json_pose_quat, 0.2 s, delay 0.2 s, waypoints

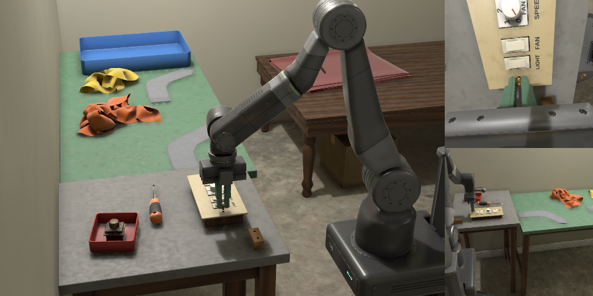R 453 -128 62, 0 0 -100, -100 0 0, 8. Base. Camera 758 1290 960, -19 -87 -45, -98 22 -1
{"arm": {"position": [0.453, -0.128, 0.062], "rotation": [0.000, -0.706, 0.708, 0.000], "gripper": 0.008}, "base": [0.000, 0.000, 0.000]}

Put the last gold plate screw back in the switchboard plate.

{"arm": {"position": [0.453, -0.128, 0.058], "rotation": [-0.002, -0.706, 0.708, -0.005], "gripper": 0.000}}
